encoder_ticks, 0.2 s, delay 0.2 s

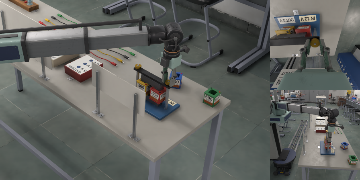R joints 41 94 214 214 0 -94 141, 716 -582 168, 0 0 -100, -3 -100 0, 29. Torso joints 690. Base. Camera -550 -1511 1260, 60 53 -59, 68 -73 4
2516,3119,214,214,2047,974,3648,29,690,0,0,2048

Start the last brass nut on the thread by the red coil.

2515,3119,214,214,2048,975,3948,44,690,0,0,2048
